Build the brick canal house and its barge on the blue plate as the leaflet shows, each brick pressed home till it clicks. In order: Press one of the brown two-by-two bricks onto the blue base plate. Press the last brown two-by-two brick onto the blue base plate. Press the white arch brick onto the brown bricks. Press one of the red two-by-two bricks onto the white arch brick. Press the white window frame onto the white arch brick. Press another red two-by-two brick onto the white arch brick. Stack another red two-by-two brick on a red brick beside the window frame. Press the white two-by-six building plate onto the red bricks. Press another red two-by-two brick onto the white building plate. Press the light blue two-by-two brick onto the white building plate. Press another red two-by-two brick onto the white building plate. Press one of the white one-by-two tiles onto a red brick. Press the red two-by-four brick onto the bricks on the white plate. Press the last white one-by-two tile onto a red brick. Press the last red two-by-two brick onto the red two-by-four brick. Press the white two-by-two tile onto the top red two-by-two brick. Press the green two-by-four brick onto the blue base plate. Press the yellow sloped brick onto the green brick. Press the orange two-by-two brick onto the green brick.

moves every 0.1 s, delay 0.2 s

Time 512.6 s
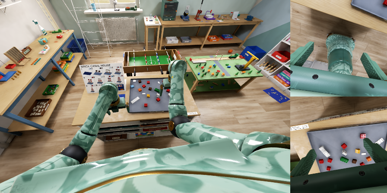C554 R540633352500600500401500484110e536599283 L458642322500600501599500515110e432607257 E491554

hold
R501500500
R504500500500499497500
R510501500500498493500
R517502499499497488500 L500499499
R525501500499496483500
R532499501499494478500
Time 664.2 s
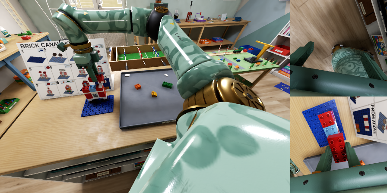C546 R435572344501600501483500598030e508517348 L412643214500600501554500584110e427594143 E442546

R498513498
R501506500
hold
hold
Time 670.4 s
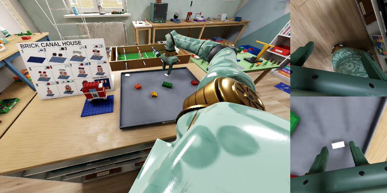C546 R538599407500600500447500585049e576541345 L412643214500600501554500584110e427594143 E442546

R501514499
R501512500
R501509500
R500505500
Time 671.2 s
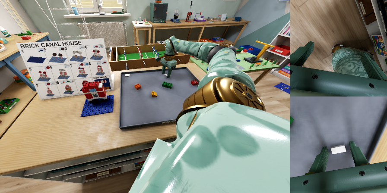C546 R538605407500600500447500585049e575541345 L412643214500600501554499584110e427594143 E442546

hold
hold
hold
R490492494
R478483487500501500500
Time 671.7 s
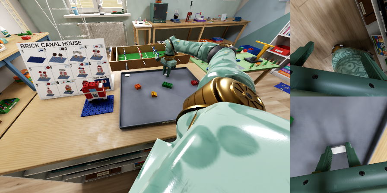C546 R538605407500600500446500584031e575541345 L412643214500600501554499584110e427594143 E442546

R463479479500502500500
R453479473500504500500
R447480470499505500500
R446480469499505500500
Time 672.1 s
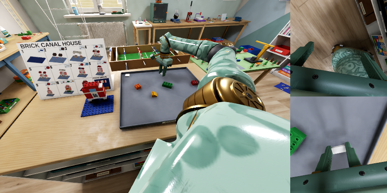C546 R524598399500600501449500586031e574540346 L412643214500600501554500584110e427594143 E442546

R446481469499505500500
R446481469500505501500
R447482469500505501500e471485512
R446481469499505500500e466482511
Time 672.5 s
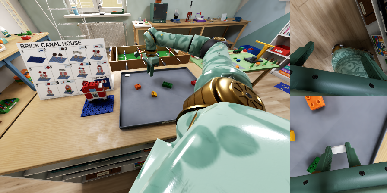C546 R502590386500600501456500590031e565536350 L412643214500600501554500584110e427594143 E442546

R446481469499505500500e461480510
R447483469500505500500e460484507
R447482469500505501500
R446482469500506501500
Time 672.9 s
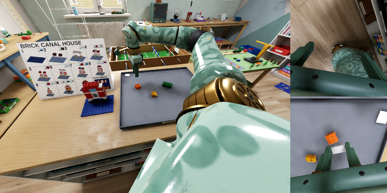C546 R479583373501600500463500593031e549528354 L412643214500600501554500584110e427594143 E442546

R445482469500506501500
R446483469500505501500
R446483469500505501500
R446484470500505500500
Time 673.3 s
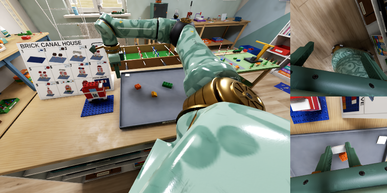C546 R456576360500600500471500596031e529523354 L412643214500600501554500584110e427594143 E442546

R446485470500505500500
R446486469500505501500
R448490470
R454499474500502501500
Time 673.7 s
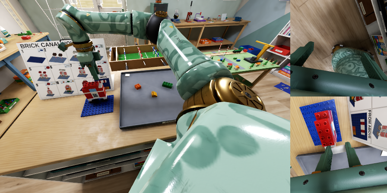C546 R436570348501600500477500597031e512519350 L412643214500600501554500584110e427594143 E442546

R471517485
R490530495
R501528501
R504516502
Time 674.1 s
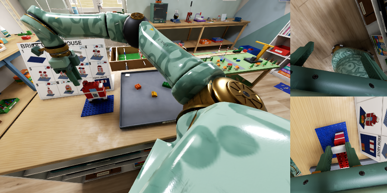C546 R420575339501600500480500598031e493522342 L412643214500600501554499584110e427594143 E442546

hold
R502501501501500500500
R501501501
hold
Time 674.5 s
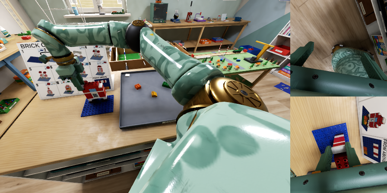C546 R421579340500600500480500598031e494524343 L412643214500600501554499584110e427594143 E442546

hold
R502500501
R504500502
R504500502
R504500501
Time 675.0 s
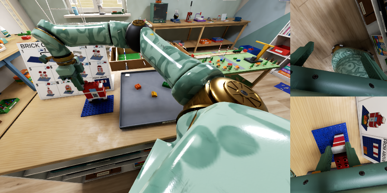C546 R422579340500600500480500598031e495524343 L412643214500600501554499584110e427594143 E442546

R502500500
R500500501
R500503501
R500505500
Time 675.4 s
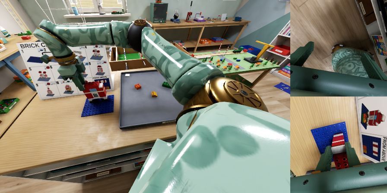C546 R422579340500600500480500598031e495524344 L412643214500600501554499584110e427594143 E442546

R501506499
R501505499
R501505499500500500500
R500504500
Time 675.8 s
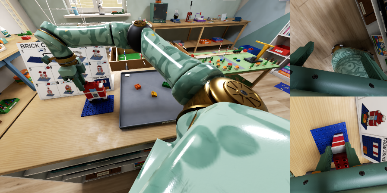C546 R422580340500600500480499598031e495524344 L412643214500600501554499584110e426594143 E442546

R500503500
R500501500
hold
hold
R501501500500500500513
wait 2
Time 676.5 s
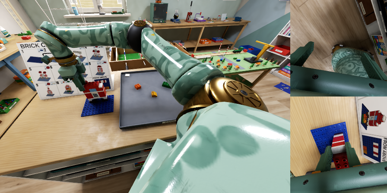C546 R422580340500600500480500598043e495524344 L412643214500600501554499584110e427594143 E442546

R500499499
R500490499
R500474499
R506462501
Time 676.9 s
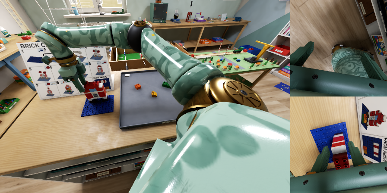C546 R422579340500600500480500598044e495524344 L412643214500600501554500584110e427594143 E442546

R516461503
R531473507500500500506
R546492511
R557505514
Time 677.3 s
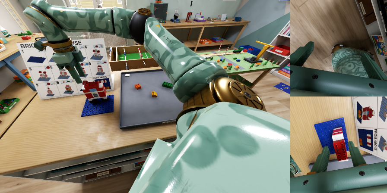C546 R429565342499600501480499598050e502516345 L412643214500600501554499584110e427594143 E442546

R560510515499501500500
R560511515
R561512515
R561512515500501499500
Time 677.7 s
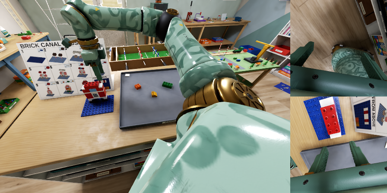C546 R452568348498600501481499598050e526519353 L412643214500600501554499584110e427594143 E442546

R560512514
R560513514
R560513514499501499500
R560513514
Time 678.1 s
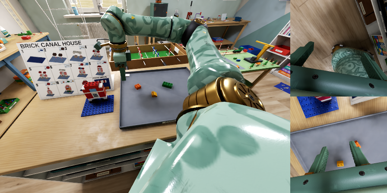C546 R475572354498600501481499598050e545524354 L412643214500600501554499584110e427594143 E442546

R560513515
R559513515
R559513515500501499500
R560513514e539529472
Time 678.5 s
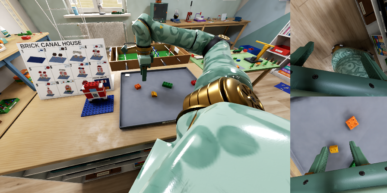C546 R502578361498600500482500598050e573538346 L412643214500600501554499584110e427594143 E442546

R560513514
R560514515500501499500
R560514515e533504468
R561513515e530495466
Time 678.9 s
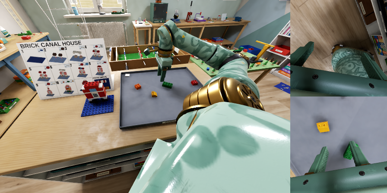C546 R527583367498600500483500599050e590549333 L412643214500600501554499584110e427594143 E442546

R561512515e525496469
R561513516501501499500e520500472
R560514516e516501475
R559514515500501499500e512500480
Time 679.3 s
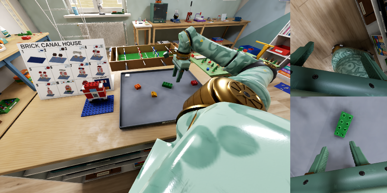C546 R552589374499600500484500599050e600549320 L412643214500600501553499584110e427594143 E442546

R560515514500501499500e509500484
R554515514e506500489
R545514511e504500492
R531511507e502500496
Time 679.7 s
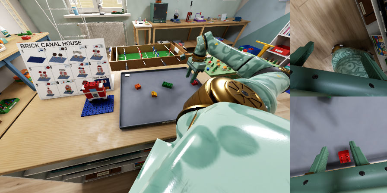C546 R576595380499600499485500599050e604549313 L412643214500600501554499584110e426594143 E442546

R514505503e501500498
Re500501500
R501499501
hold
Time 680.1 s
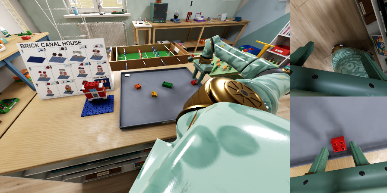C546 R584598382500600500485500599050e605549312 L412643214500600501554500584110e427594143 E442546

hold
R500509500
R500516500
R500514500
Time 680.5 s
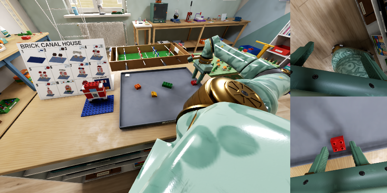C546 R584599382500600500485500599050e605550312 L412643214500600501554499584110e427594143 E442546

R500506499500500500469
R500501499
hold
hold
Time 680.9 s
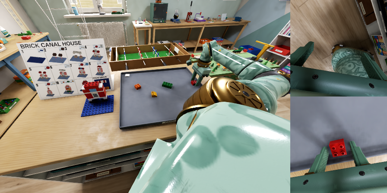C546 R584603382500600500485500599031e604551312 L412643214500600501554499584110e427594143 E442546

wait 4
R500500499
hold
hold
hold
R489493497
R475485494
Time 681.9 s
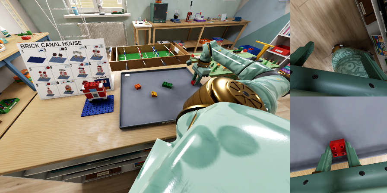C546 R584603382500600500485500599030e605551312 L412643214500600501554500584110e427594143 E442546

R459480490500499500500e497497507
R448480487e494501511
R443482485e491500516
R441483484e488497521
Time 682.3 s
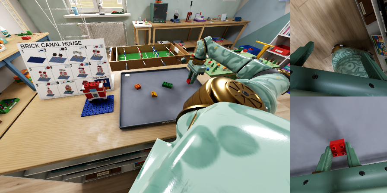C546 R568596378500600500485500599030e603550315 L412643214500600501554500584110e427594143 E442546

R440483484500499500500e485498525
R441483484e481498528
R440484485
R440484485499499501500
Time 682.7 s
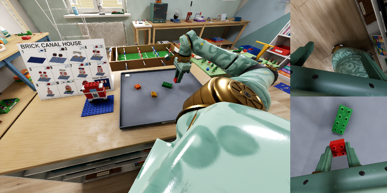C546 R543590371501600501484499599030e597549325 L411643214500600501553500584110e427594143 E442546

R439484484
R440484484
R440484484500499501500
R440485484
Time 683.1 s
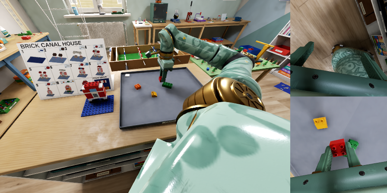C546 R521584365501600500483500599030e588546335 L412643214500600501554500584110e427594143 E442546

R440485485
R440485485
R439486485500499501500
R439486485
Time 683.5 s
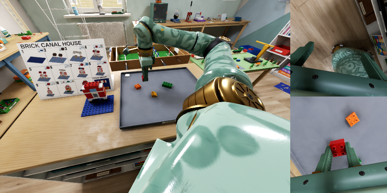C546 R492577358501600500482500598030e564534350 L412643214500600501554500584110e427594143 E442546

R439487485e442477510
R439487484
R439487485501499501500
R438489484
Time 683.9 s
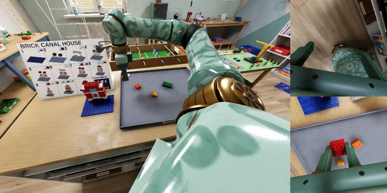C546 R467572351501600500481500598030e540524355 L412643214500600501554500584110e427594143 E442546

R438491484
R440494485
R451502488
R464508491
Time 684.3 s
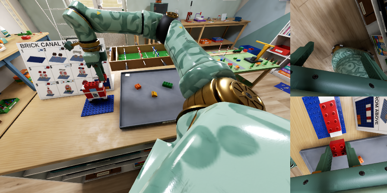C546 R442569344501600500481500598030e514519351 L412643214500600501554500584110e427594143 E442546

R481511496
R493509499
R500505501
R501503500
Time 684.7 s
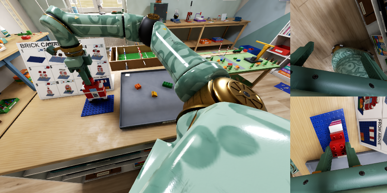C546 R432572342500600501481499598030e505521348 L412643214500600501554500584110e427594143 E442546

hold
hold
R502502501
R503500502
R504501502
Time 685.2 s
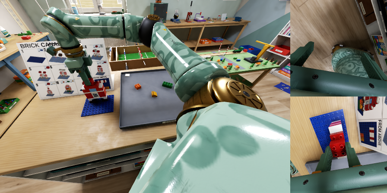C546 R432572342499600501480499598030e505521348 L412643214500600501554499584110e427594143 E442546

hold
hold
R500501501
R500504501
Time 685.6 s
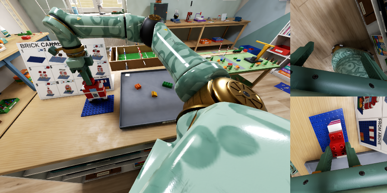C546 R433572342500600500480499598030e506521349 L412643214500600501554499584110e427594143 E442546

R500506500
R500508500
R500510501
hold
R501507501
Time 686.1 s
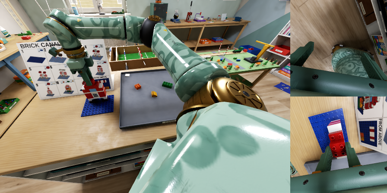C546 R433573342499600501480499598030e506522349 L412643214500600501554499584110e426594143 E442546

R501505501
R501502501
hold
hold
R500502500500500499513
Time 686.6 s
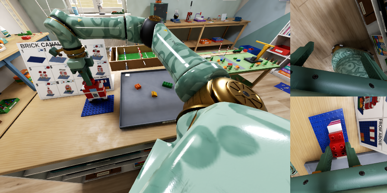C546 R433573342499600500480500598030e506522349 L412643214500600501554499584110e427594143 E442546

hold
hold
hold
R501496500
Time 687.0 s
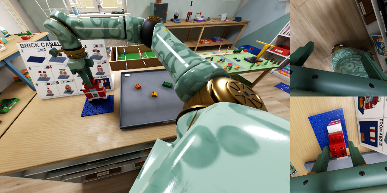C546 R433574342500600500481500598043e506522348 L412642214500600501554499584110e427594143 E442546

R501484500
R502470502500501500500
R508464515500507500500
R516466530500515500500
